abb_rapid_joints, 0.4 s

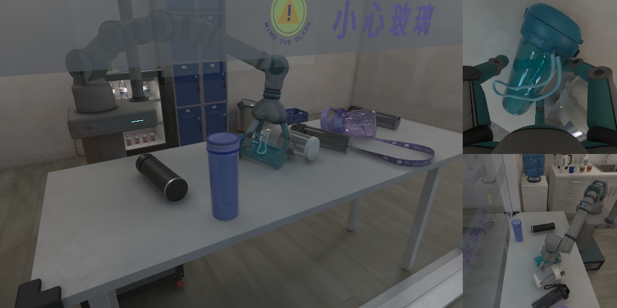R joints -53 57 11 47 -8 72 -49, 529 495 43, 3 -17 -98, -25 95 -17, 108, tips 0 -77 179, 48 25 179, -52 30 179. Camera 1314 -37 434, -82 42 -40, 46 89 -2
MoveAbsJ [-52.6,56.5,11.4,47.0,-7.6,72.0,-49.1], vmax, fine, tool0;
g_MoveTo 108.5;
Set_thumb [0.0,-77.3,179.3];
Set_index [48.3,25.2,178.5];
Set_middle [-52.1,30.4,179.1];

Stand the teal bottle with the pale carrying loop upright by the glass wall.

MoveAbsJ [-52.6,56.5,11.5,47.1,-7.7,72.0,-49.1], vmax, fine, tool0;
g_MoveTo 105.8;
Set_thumb [0.0,-70.2,179.3];
Set_index [48.5,24.7,179.0];
Set_middle [-52.0,30.4,179.1];
